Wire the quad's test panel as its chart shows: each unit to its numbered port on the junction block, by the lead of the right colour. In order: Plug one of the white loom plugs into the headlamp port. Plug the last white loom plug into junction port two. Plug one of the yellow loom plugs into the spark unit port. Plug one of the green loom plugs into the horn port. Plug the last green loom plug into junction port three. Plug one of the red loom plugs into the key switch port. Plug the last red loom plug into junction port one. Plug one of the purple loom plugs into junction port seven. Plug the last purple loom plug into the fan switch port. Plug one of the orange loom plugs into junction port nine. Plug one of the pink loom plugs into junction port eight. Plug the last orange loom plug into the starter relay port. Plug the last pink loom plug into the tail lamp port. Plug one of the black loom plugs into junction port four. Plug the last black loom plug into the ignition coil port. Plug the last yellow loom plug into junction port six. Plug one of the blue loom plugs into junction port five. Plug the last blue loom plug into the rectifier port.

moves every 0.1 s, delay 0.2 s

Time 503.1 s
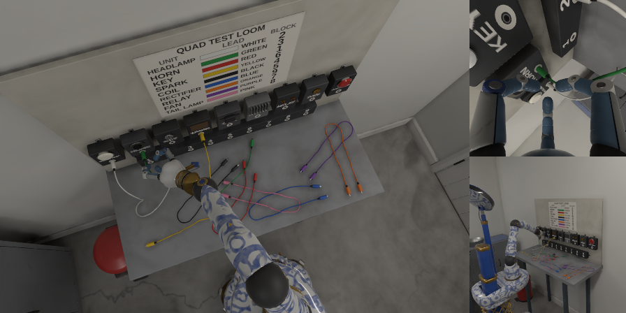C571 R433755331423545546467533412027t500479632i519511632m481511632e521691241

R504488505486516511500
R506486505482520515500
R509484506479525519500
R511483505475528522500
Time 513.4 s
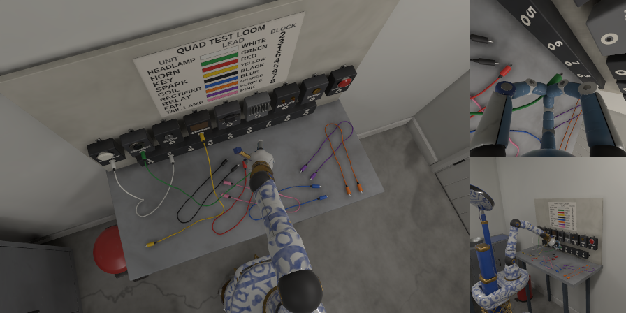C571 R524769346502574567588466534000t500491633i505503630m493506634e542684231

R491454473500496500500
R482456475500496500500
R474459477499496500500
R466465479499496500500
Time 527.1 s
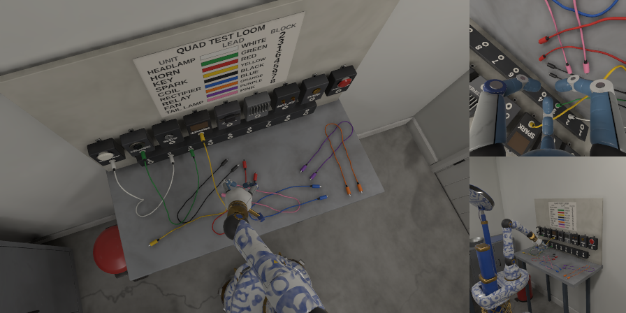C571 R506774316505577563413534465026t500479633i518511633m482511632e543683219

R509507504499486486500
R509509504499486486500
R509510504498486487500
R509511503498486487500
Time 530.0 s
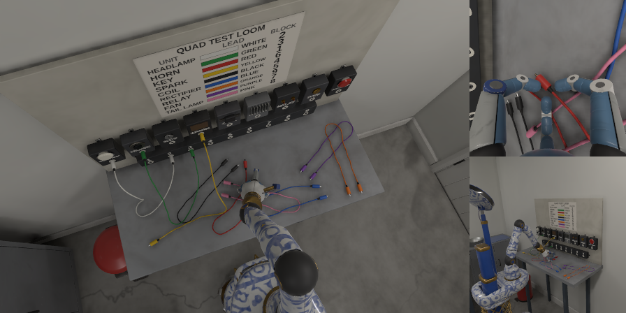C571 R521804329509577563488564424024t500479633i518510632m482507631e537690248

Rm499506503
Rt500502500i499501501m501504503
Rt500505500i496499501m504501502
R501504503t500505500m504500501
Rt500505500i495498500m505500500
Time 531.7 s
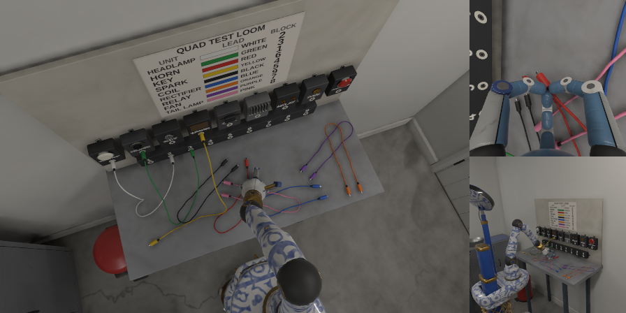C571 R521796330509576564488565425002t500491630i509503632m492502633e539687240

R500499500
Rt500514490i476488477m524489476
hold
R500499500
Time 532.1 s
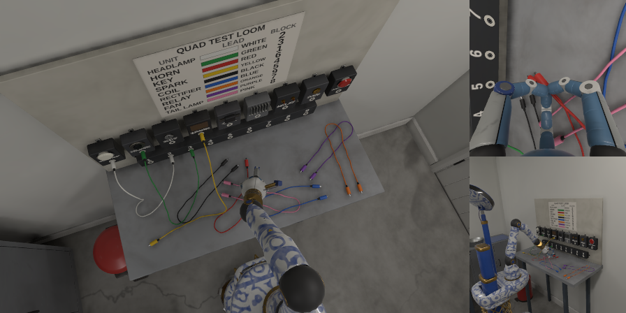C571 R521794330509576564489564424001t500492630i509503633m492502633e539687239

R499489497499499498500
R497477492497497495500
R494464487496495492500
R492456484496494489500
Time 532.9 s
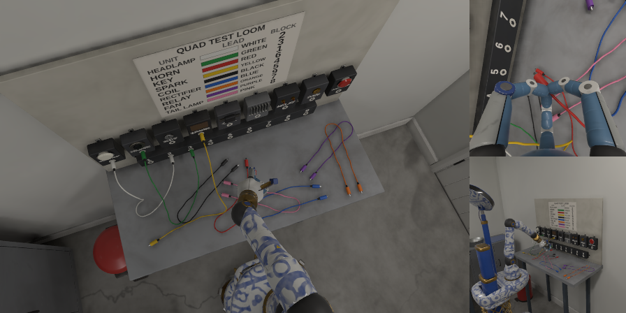C571 R517771322517577561509560421001t500493630i509503633m492503633e543683221

R473465489500491484500
R469473493501491484500
R463484497503491484500
R458493500504490484500
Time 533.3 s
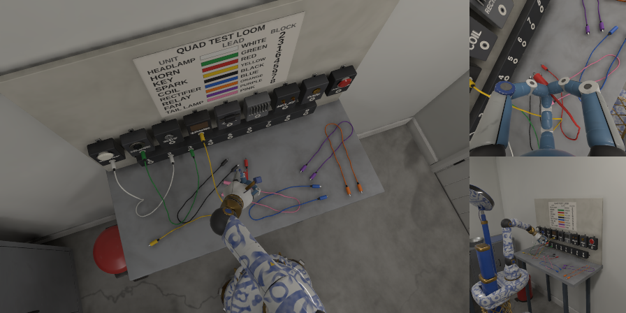C571 R507754316526573563533555423001t500493630i508503633m492503633e542683219

R454500504505490485500
R451506508506490486500
R449510511507490486500
R449511514508491488500
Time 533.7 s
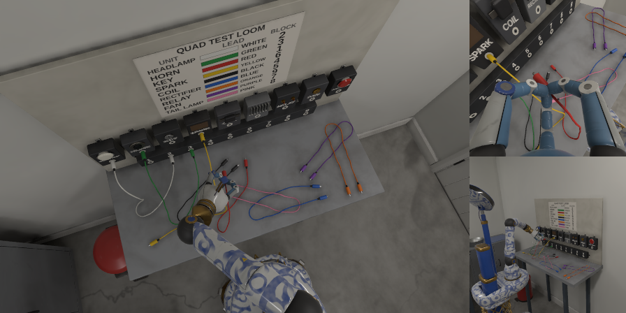C571 R488752316532562571556548433000t500493630i508503633m492503633e531686233

R449512517509491489500
R451512519509490490500
R457511521508492492500
R467509523506494495500
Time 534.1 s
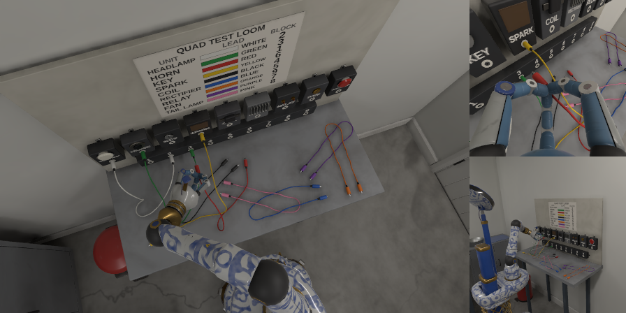C571 R466756323532548582572543446000t500493630i508503633m492503633e515696247

R476508525504495497500
R485506526
R492504520
R496502511
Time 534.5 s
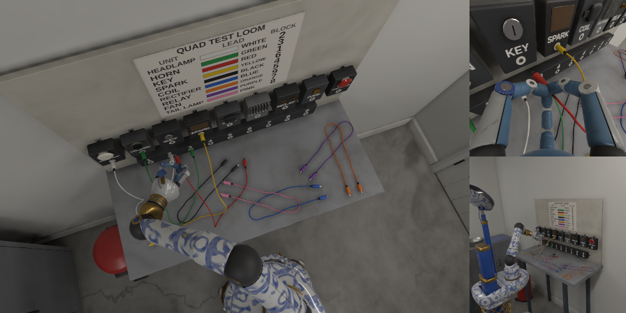C571 R453760333530540587579541454000t500493630i508503633m492503633e505705253

R499500504
hold
hold
R499499504501501500500
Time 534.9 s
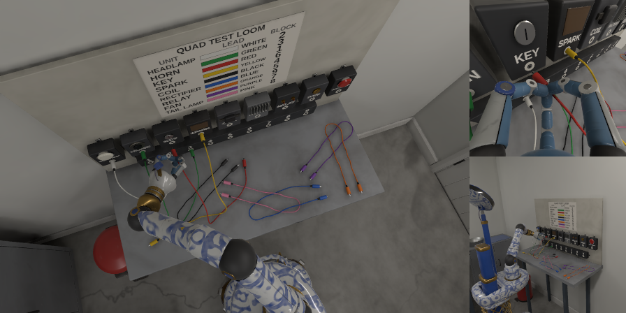C571 R452761337529540587579541455000t500493630i508503633m492503633e504706255

R497500508501503500500
R496501509500504501500
R497500508500503501500
R499500506
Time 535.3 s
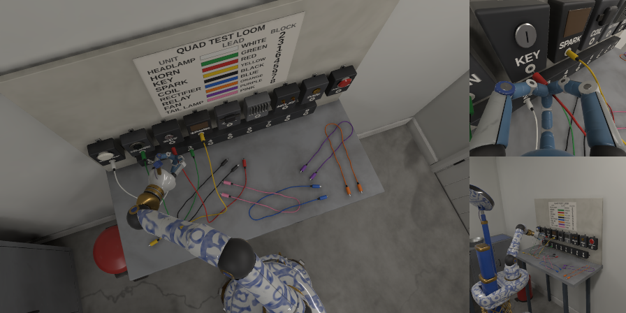C571 R451761340531539586578542453000t500493630i508503633m492503633e502709256

R500502505
R500502504
R500501504
R499500504
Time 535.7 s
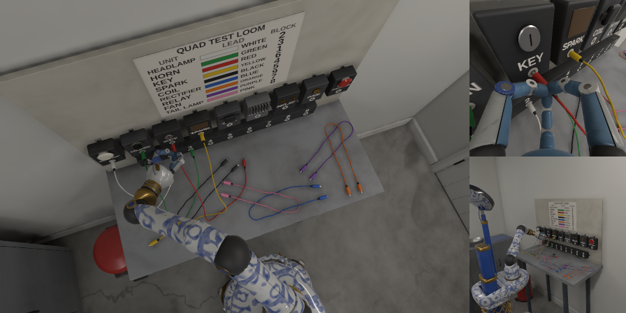C571 R450761342533540586577542451000t500493630i508503633m492503633e501711258

hold
R499499503500500500500
hold
hold
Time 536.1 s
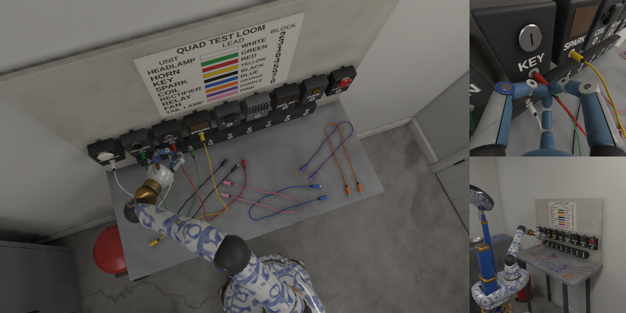C571 R450761343533539586577542451000t500493630i508503633m492503633e500712258

hold
R499500505
R498500508
R498500508
R498500509t500514489i476487475m525487475
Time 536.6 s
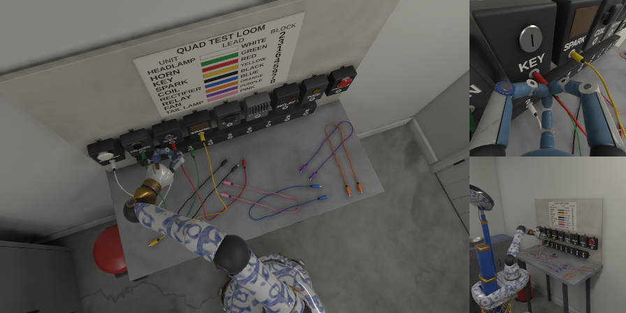C571 R450761343533540586577542451000t500493630i508503633m492504633e500712258

hold
R499500506
R499501507
hold
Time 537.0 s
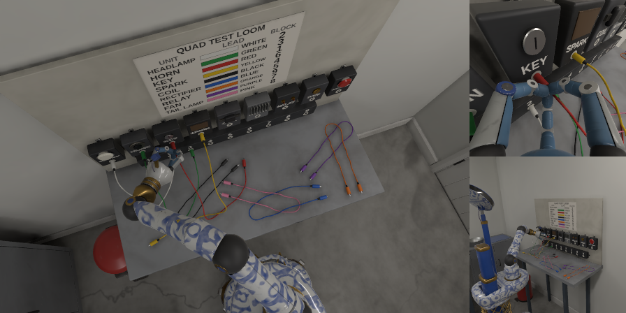C571 R449761344533539586577542451000t500494630i508504633m492504633e500713259

R499501507
hold
R500501504i475486475
R501501501m525485475
R501501501
R501501500
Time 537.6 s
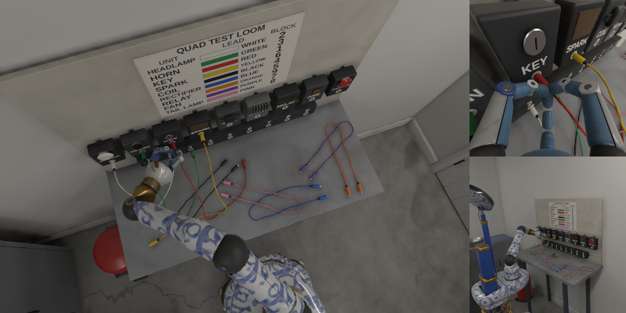C571 R449761344533539586577542451000t500494630i508504633m492504633e500712258

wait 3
Rt500512489i478488477m523488477
R500499501t500502496i489495488m511495488
R500499500t500490502i504504497m495504497
R500499498t500486503i510508499m490507499
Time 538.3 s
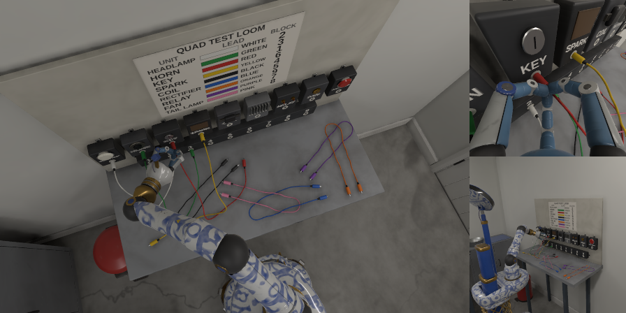C571 R449761344533539586577542451000t500493631i508503634m492503634e500712258

R500499495t500486504i512509501m488509501
R499497492t500493501i508505502m492506502
R497495489t500498500m497502501
R494492486
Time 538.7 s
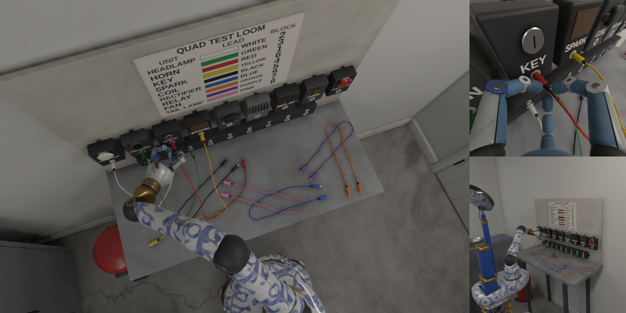C571 R449761343533539586577542451024t500479633i517510632m483510632e500711257

R492491485
R492492487
R495494491
hold
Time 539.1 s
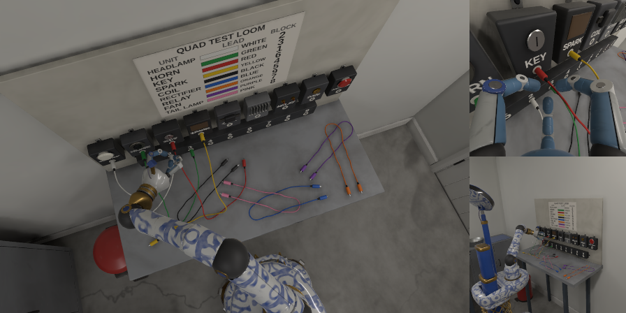C571 R447757337533539586577542452027t500478633i519511633m481511633e499710254

R499499499
hold
hold
hold
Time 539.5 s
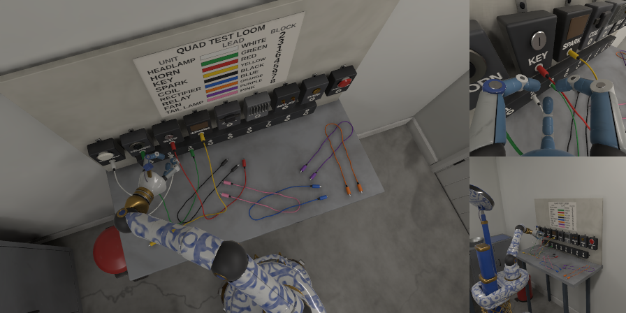C571 R445756335533539586577542451027t500478633i519511633m481511633e499710254

R511495492497502503500e511491500
R522491484494504506500
R534488478492505510500
R541490477490506512500i499500500
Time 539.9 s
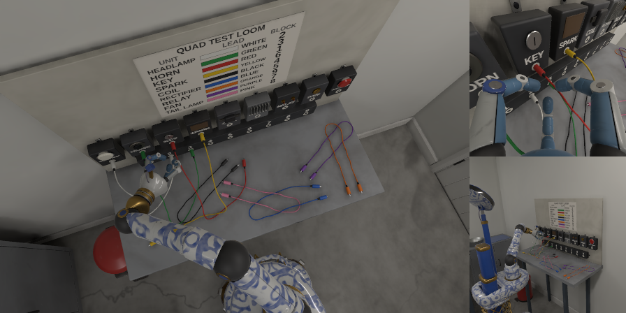C571 R450755332533544583573543448027t500478633i519511633m481511633e504706253

R546494481489507513500
R548499488489507515500
R549505494490507516500
R549510498491507516500
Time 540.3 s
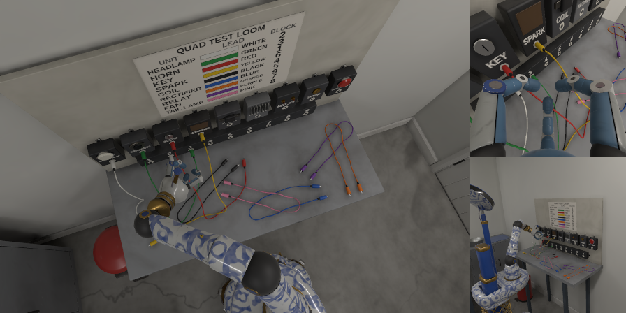C571 R469753324529562573559548436026t500478633i518511633m482511633e522692244

R547517502492506516500
R546522506494506517500
R543528510496505517500
R539534513497505517500
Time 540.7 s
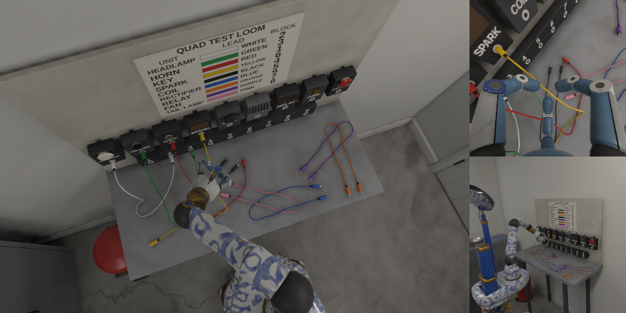C571 R489760324518575564540553426026t500478633i518511633m482511633e536686234

R534539515499504517500
R531541516501504516500
R528542516502503515500
R525543515502503514500
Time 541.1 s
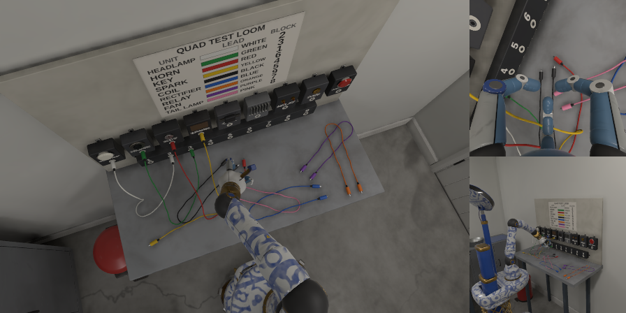C571 R505777331503579562521560423026t500478633i518511633m482511633e541685234

R517540510502502510500
R508535504501500505500
R502522501
R500510501501500501500
